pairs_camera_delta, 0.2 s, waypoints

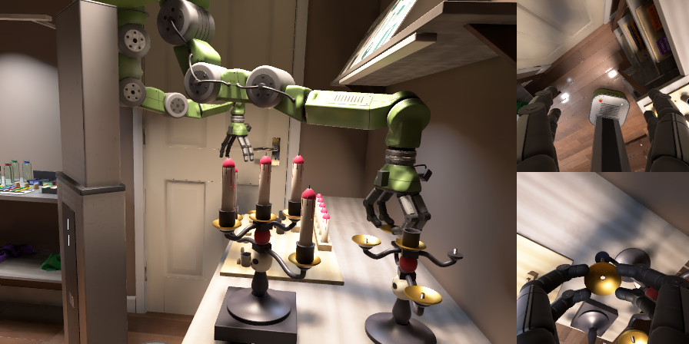R 291 129 775, -4 98 17, 43 17 -89, 33, tips 19 -24 130, 18 25 130, -18 24 130, -18 -25 130. L -98 -69 1583, -4 98 17, 77 14 -62, 126, tips 18 74 147, 18 -74 147, -18 -74 147, -18 74 147. Base. Camera 1217, 4 -98 -17

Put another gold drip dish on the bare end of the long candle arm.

R: position x=+16 y=+7 z=+9 rotation rx=+0.2 ry=+0.3 rz=+0.2 grip=-2 thumb thumb_x=+0 thumb_y=+1 thumb_z=+0 index index_x=+0 index_y=-1 index_z=-1 middle middle_x=+0 middle_y=-2 middle_z=-1 ring ring_x=+0 ring_y=+3 ring_z=-1 | L: position x=+0 y=+0 z=+1 rotation rx=-0.4 ry=+0.0 rz=-0.1 | base forward=+0 left=+0 turn_left=+0.0
